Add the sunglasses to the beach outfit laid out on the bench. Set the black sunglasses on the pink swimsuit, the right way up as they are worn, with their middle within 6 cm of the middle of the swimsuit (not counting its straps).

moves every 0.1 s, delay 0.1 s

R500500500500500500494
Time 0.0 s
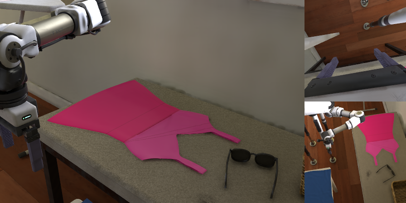C527 R434602388500600501426499567110e461544474

R506501502499498500500
R514502506498495499490
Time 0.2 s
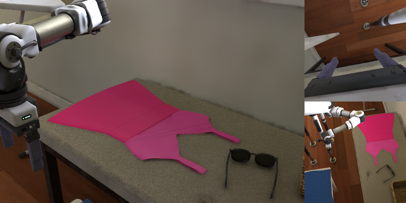C527 R434602388500600501426499567110e461544474

R526503511495491499500
R537505516493487498489
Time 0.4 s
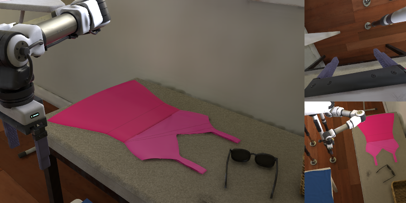C527 R438603390501600499422502563101e460545477

R545506519493485498500
R547507520492484498492
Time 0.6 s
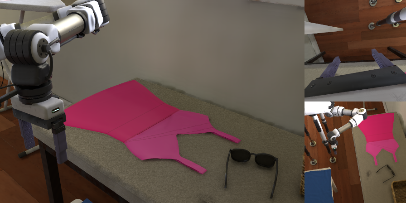C527 R447604394503600493416506554097e458547485

R548507520492483498500
R549507521492483497496
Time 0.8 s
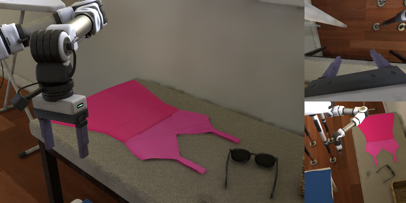C527 R457605398505599488410510543089e456550494

R549507521492483497500
R549507521491483497495
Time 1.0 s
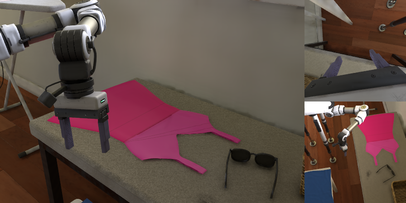C527 R468607402509598483406514531085e453553501

R548507521491483498500
R548507521492484498493e490517517
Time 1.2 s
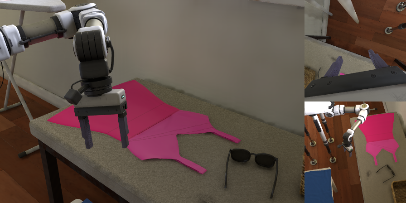C527 R478608407513597477403517517080e450556507

R549508521492484497500e491519515
R549508521492483497495
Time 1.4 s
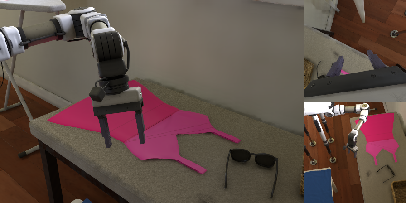C527 R489610411517595473402519504073e447560511

R548508521492483497500
R548509521492483497497
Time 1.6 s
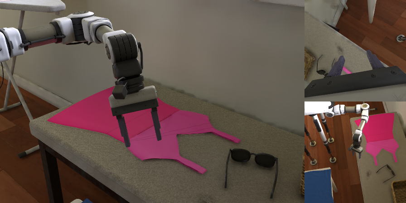C527 R502612417524592469403521487068e445565514

R548509521492483498500
R549509521492483498491
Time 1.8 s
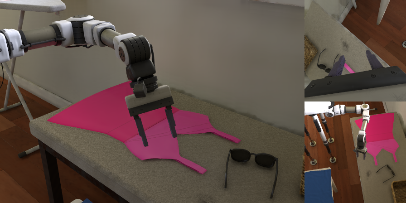C527 R513614422529590467406521473065e444568515

R549509521492483497500
R548509522491483497497
